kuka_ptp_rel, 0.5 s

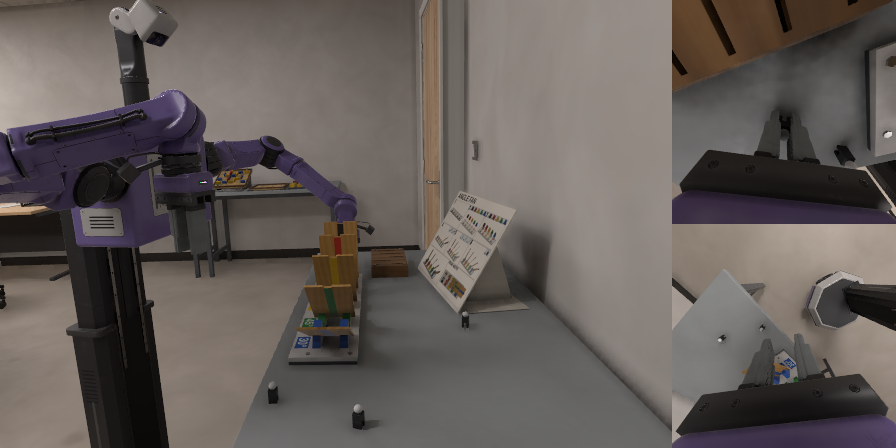R joints 155 87 41 128 59 126 106, 371 -340 300, 0 0 -100, -94 33 0, 30. L joints 111 73 31 86 84 61 -30, 441 517 16, 0 0 -100, -34 -94 0, 15. Torso joints 818. Base. Camera 806 -1020 472, -25 95 -19, 97 24 -5

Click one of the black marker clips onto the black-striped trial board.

R: PTP_REL {A1 0.10, A2 0.21, A3 0.01, A4 0.12, A5 -0.22, A6 0.25, A7 -0.14}
L: PTP_REL {A1 9.34, A2 4.33, A3 -1.77, A4 4.35, A5 -6.33, A6 8.54, A7 -0.74}
L: GRIP(0.0)
